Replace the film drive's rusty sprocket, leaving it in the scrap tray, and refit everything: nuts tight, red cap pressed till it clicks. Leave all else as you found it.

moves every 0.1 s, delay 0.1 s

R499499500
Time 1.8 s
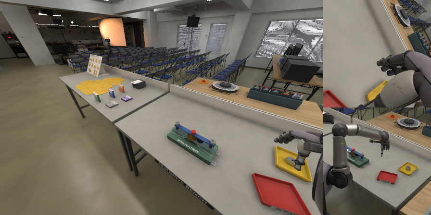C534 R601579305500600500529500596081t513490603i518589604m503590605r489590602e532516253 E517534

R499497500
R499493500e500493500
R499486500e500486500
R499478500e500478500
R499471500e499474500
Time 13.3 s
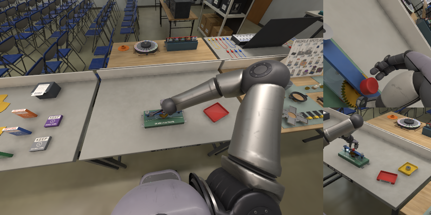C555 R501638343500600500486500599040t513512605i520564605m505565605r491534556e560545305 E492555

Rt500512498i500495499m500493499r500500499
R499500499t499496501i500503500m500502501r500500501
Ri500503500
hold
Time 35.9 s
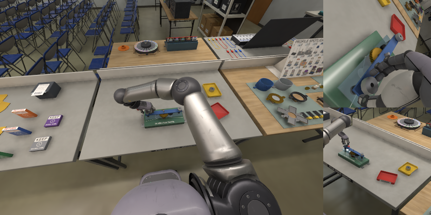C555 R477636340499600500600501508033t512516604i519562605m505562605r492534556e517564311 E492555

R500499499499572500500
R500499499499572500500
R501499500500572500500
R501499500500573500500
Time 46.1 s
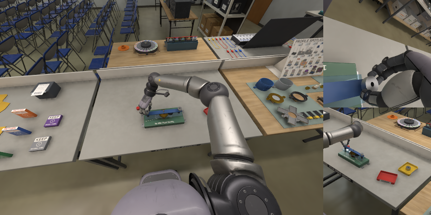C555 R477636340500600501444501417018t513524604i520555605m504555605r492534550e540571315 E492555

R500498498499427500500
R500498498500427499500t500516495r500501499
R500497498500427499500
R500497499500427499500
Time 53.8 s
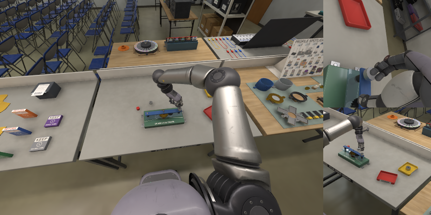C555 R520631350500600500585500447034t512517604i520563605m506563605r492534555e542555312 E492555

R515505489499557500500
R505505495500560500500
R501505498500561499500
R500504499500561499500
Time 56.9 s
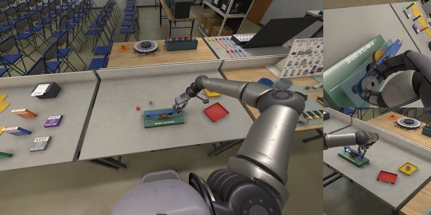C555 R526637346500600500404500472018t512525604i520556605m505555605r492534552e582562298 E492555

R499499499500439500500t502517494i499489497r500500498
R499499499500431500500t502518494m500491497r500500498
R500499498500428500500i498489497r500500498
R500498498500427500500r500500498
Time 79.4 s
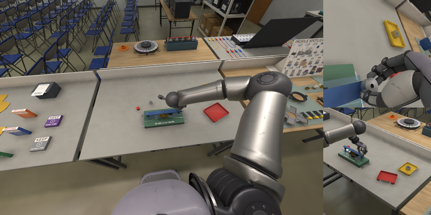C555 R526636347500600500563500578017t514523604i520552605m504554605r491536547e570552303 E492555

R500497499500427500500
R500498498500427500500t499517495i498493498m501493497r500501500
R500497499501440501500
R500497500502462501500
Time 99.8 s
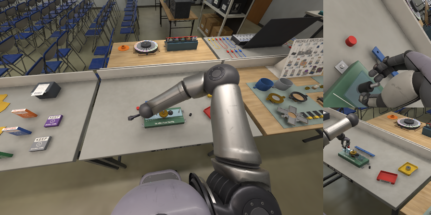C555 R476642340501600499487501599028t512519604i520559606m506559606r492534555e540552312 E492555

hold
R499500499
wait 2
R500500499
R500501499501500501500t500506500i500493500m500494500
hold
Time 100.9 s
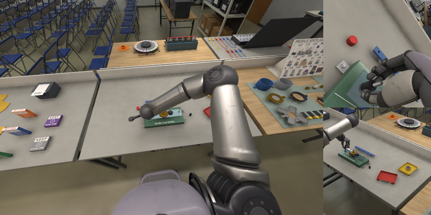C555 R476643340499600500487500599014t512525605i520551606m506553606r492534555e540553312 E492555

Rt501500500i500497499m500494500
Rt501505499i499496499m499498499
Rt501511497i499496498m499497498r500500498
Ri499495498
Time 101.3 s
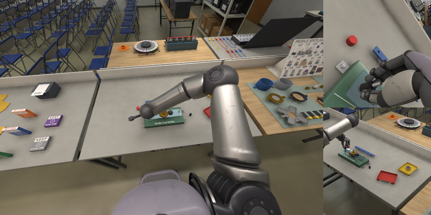C555 R476643340500600500487500599011t513524605i521547606m506548606r492534555e540553312 E492555

R499493499t501512497i499494498m500496498r500500497
R499481499m500495498
R500467499r500500498
R500457499t501510497r500500498
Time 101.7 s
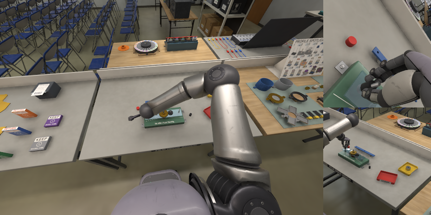C555 R476641340500600500487500599008t512527605i521547606m505549605r492534552e540551312 E492555

R491458498
R474470495t502510497r500500498
R458488493e467501501
R448505492r500501498
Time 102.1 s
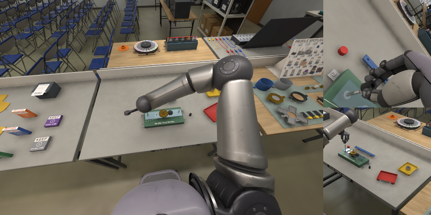C555 R474628340499600500487500599008t512527605i521546606m505549606r492534550e540544309 E492555

R450523493
R460540494
R473553495i498494498r500501498
R484559497
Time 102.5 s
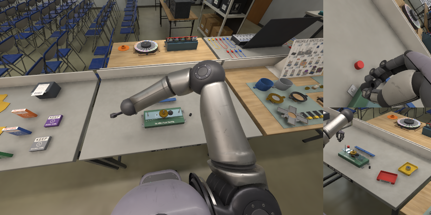C555 R459634338500600500487500599008t512527605i521546606m505549606r492535549e526549310 E492555

R491557498
R495550498
R497536498500499500500
R499521499
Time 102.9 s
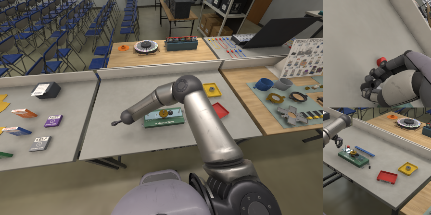C555 R454652337500600500487500599008t512527605i521546606m505549606r491536547e518562311 E492555

Rt501505499i499497499m500497499
Rt500501500i500499500m500499500
Rt500499500i500502500m500502500
Rt500498500i500503500m500503500
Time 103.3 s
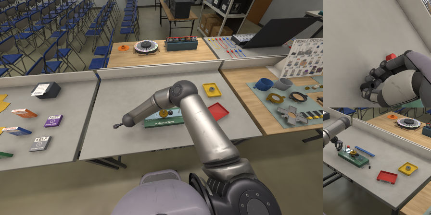C555 R454658337500600500486500599009t512526605i521547606m505549606r491536547e516566311 E492555

Rt500496500i500504500m500504500
Rt501493499i500511499m500507499r500499502
Rt501496499i499509499r500499504
Rt501499500i499506500m500504500r500498506
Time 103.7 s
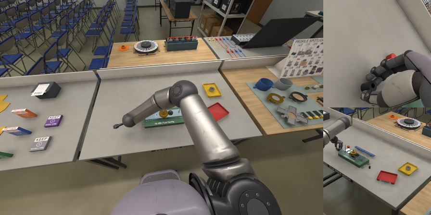C555 R454658337500600500486500599018t512522605i521552606m505554606r492536547e516566311 E492555

Rr500499505
Rr500499504
Ri500499500r500500503
hold
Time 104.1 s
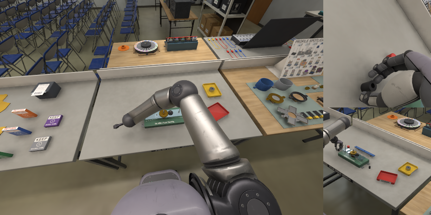C555 R454658337500600500486500599024t512521605i520558606m505558606r492534553e516566311 E492555

hold
hold
hold
R501499499
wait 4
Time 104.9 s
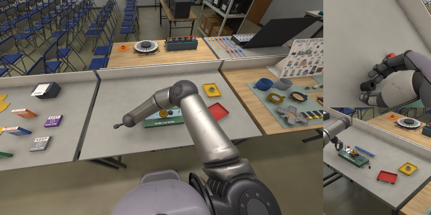C555 R454658337500600500486500599024t513521605i520557606m505558606r492534555e516566311 E492555

R500491500t500493500i500507500m500507500
R501481500t500484500i500516500m500515500
R507466500t500478500i500522500m500521500e516477501
R517456501
R533456503i500509499
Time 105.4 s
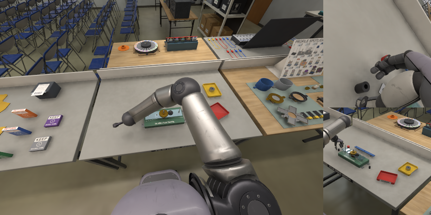C555 R455653337500600500486500599050t512508605i520571606m505571606r492534555e518562311 E492555

R549463506
R561476507
R567486507
R570494507e562487492
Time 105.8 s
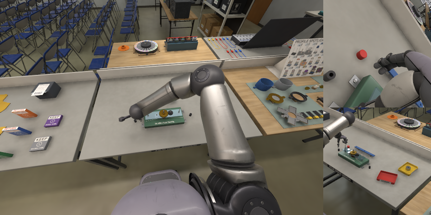C555 R469640339500600500486500599069t512498605i520580605m505580606r492534555e533551311 E492555

R569498508e562494490
R566503507500501500500
R558507506
R540513504
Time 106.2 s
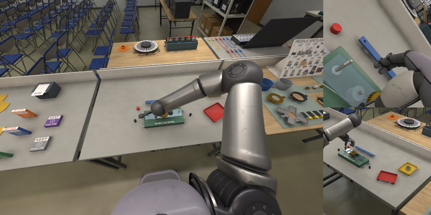C555 R491639342500600500486500599069t512498605i520580605m505580606r492534555e553548309 E492555

R521517502
R507514500
hold
hold
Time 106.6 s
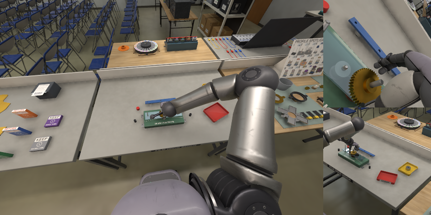C555 R501644343499600500487500599069t512498605i520580605m505580606r492534555e560550307 E492555

hold
R499500499
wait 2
R498499499
Rt500503500i500495500m500496500
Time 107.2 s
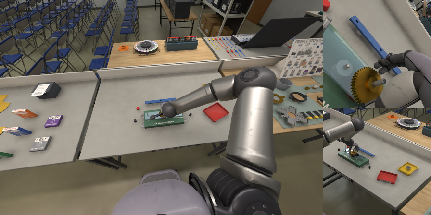C555 R501645343500600500487500599069t512498605i520580605m505580606r492534555e560551307 E492555

R498499499500499499500
Rt500503500i500495500m500496500
Rt500503500i500495500m500495500
R499500500500500500500t500503500i500495500m500495500
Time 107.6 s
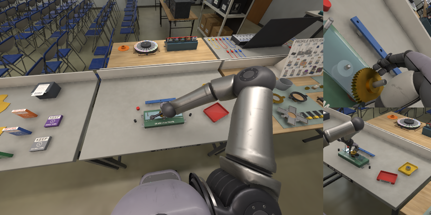C555 R501645343500600500486500599062t513501605i520575605m505576606r492534555e559550308 E492555

Rt500503500i500495500m500495500
Rt500503500i500495500m500495500
Rt500503500i500495500m500495500
R500499499t500503500i500495500m500495500
Rt500499500i500499500m500499499
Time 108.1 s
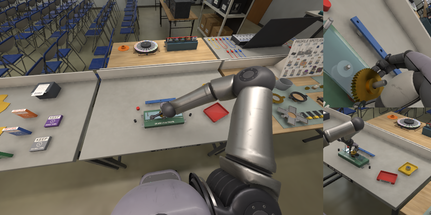C555 R501645343500600500486500599051t513505605i520568605m505569606r492534555e559551307 E492555

Rt500504500i500498500m500497499r500500499
Rt500510500i499495500m500495499r500500497
Rt500513500i499494500m500493499
hold
R499493499t500512499i499492499m500492498r500500498
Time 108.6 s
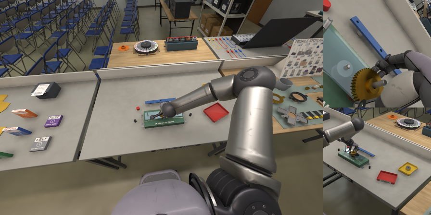C555 R501645343500600500486500599049t513506605i520568606m505568605r492534553e559551307 E492555

R499481499r500500498
R499467499r500500498
R499456498m500493499r500500498e509472484
R494458489e506474485
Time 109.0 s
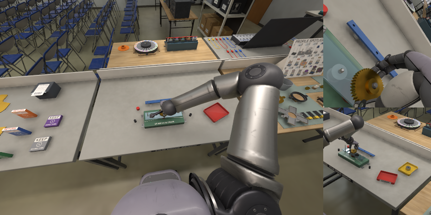C555 R501639343500600500486500599049t513506605i520567605m505568605r492534551e560547306 E492555

R485469474i500494499r500501498e497481491
R475483459
R468492449
R465500444r500501499
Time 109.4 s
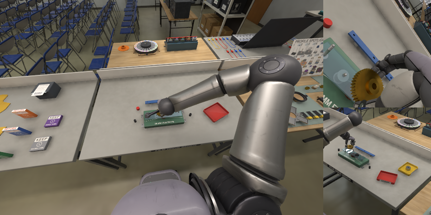C555 R496630335500600500486500599049t513506605i520567605m505568605r492535548e560540303 E492555

R465509443
R468522447
R473537455e450529520
R479549465e453542520
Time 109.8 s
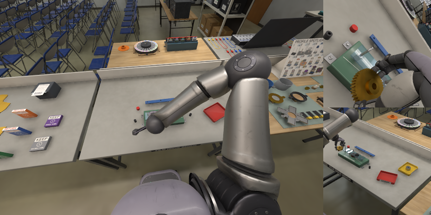C555 R486634318500600500486500599049t513506605i520567605m505568605r492536548e547540306 E492555

R485558475e458550518
R491558484e468551514
R495552491e475544509
R498538495e485533505
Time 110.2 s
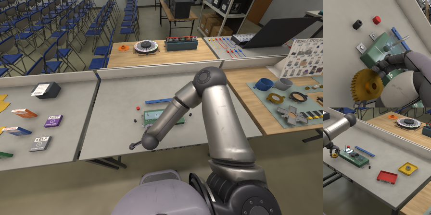C555 R481652310500600500486500599049t513506605i520567605m505568605r492536548e533554312 E492555

R499522498
Rt500506500i499497500m500497500
R500502499t501500500i500499500m500499500
Rt500499500i500502500m500502500
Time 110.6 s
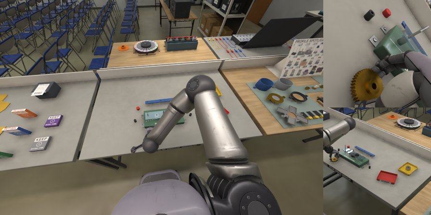C555 R480659309500600500486500599050t513505605i520567605m505568605r492536548e529563314 E492555

Rt500498500i500503500m500503500
Rt500497500i500504500m500504500
Rt500494500i500509500m500510500r500499502
Rt500496500m500510500r500499504
Rt500499500m500510500r500499505
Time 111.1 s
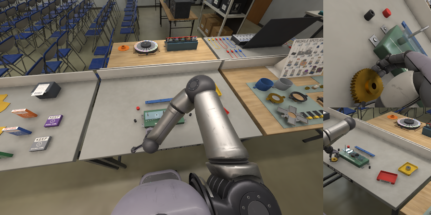C555 R481659309500600500486500599058t513501605i520572605m505572605r492535548e529563314 E492555

Rt500502500m500506499r500499505
Rr500499504
Rm500499500
Rm500497500
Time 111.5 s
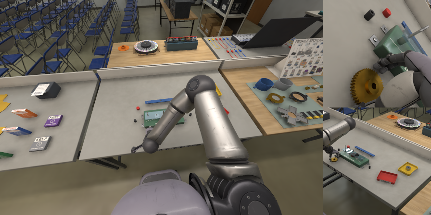C555 R481659309500600500486500599067t513500605i520578605m506582605r492534554e529563314 E492555

Rm500496501
hold
hold
R499493499m500499500
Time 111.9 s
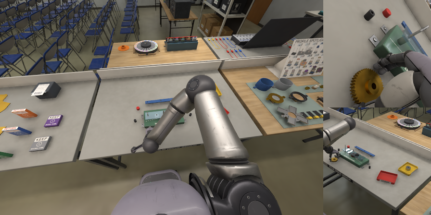C555 R481659309500600500486500599065t513501605i520578605m505579605r492533555e529563314 E492555

R500484499t500504500i500495500m500496500
R500469501t500510500i500494500m500490500
R502457503m500495500
R506447507t500504500i500494500m500495500
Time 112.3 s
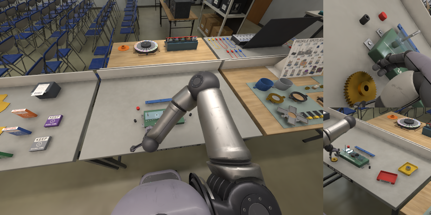C555 R481653309500600500486500599054t513506605i520573605m505572606r492533555e530559313 E492555

R512443512t500499500i500499500m500499500e537454485
R520446521t500503500i499497500m500496499
R527453529t500502500i500498500m500497500
R533466538t500504500i500497500m500498500
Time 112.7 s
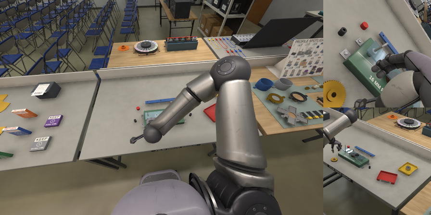C555 R485636314500600500486500599047t513510605i520570605m505569605r492533555e541545309 E492555

R538477543t500501500
R540489547
R542498548
R542508548e537512490
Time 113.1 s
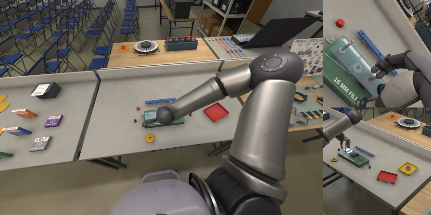C555 R497629328500600500486500599044t513511605i520567605m505568605r492533555e558538302 E492555

R540517545
R532528536
R523536525
R512535514
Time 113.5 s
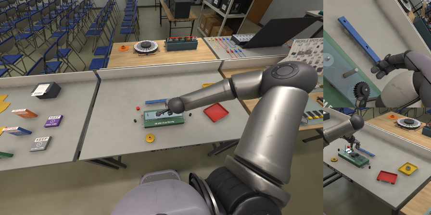C555 R509635342500600500486500599044t513511605i520567605m505568605r492533555e568542300 E492555

R505529506501500500500
R501518501
hold
R499503499
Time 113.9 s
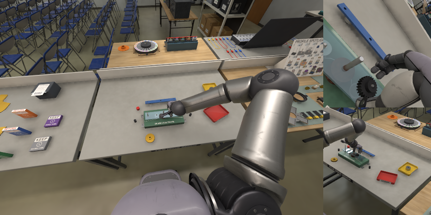C555 R512644345500600500486500599044t513511605i520567605m505568605r492533555e568549303 E492555

hold
hold
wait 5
Rt500504500i500495500m500495500
hold
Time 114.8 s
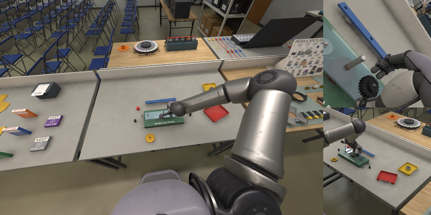C555 R512645345500600500486500599043t513511605i520567605m505568605r492533555e568550303 E492555

Rt500505500i500495500m500495500
Rt499504500i500495500m500495500
Rt499504500i500495500m500495500
Rt500505500i500495500m500495500
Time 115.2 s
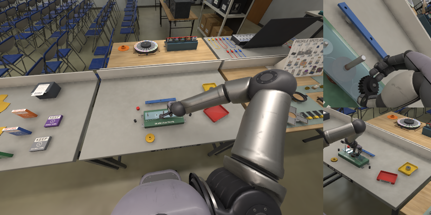C555 R512645345500600500486500599032t513517605i520561605m505561605r492533555e568550303 E492555

Rt500505500i500495500m500495500
Rt500501500i500495500m500499500
R499499500t500503499i499499500m500498499
Rt501509498i499498499m500497498r500501499
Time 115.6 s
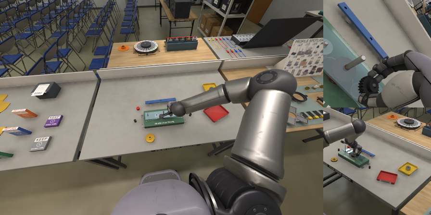C555 R512645345500600500486500599027t512518605i520556606m505558606r492533555e568550303 E492555

R499495500t501509498i499499499m500497499r500500497
R499488499t501507499i500498499
R499479499t500506499r500500498
R499471499i500497500r500501498e505482489
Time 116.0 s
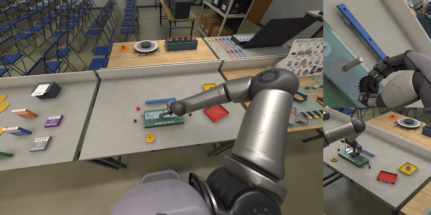C555 R512643345500600500486500599026t513519605i520557605m505558605r492534552e568549303 E492555

R491469494e499482491
R476472484e490482496
R460479472e476485505
R449486464t500507499m500496499r500500499e463489511
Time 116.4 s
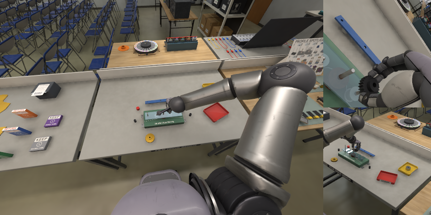C555 R507633342500600501486499599026t513519605i520557606m505558605r492535551e568543300 E492555

R443492459e454493515
R440497457i499497499e446497516
R440502457t500508499i499496499m500495499r500501499e441501516
R440508457r500501498e436507514
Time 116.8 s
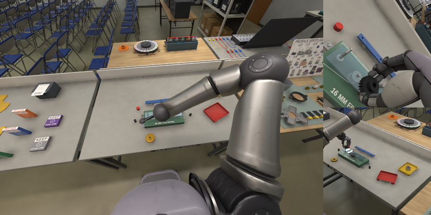C555 R490631330500600501486499599026t513519605i520557606m506558605r492535550e555540304 E492555

R443517459e435517513
R447529462
R455542468
R465553475
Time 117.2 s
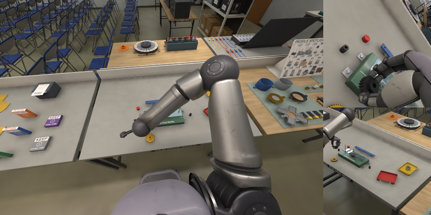C555 R472637317500600500486500599026t512519605i520557605m506558606r492536548e534544309 E492555

R476557482
R486553489500500500500
R493540494
R497524497
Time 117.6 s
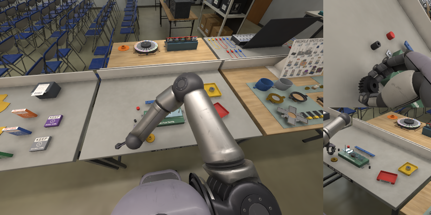C555 R464655311500600500486500599026t512519605i520557605m506558606r492536548e518558311 E492555

Rt500504499i500498499m500498499
Rt501500500i500499500m500499500
Rt500498500i500502500m500502500
Rt500497500i500503500m500503500
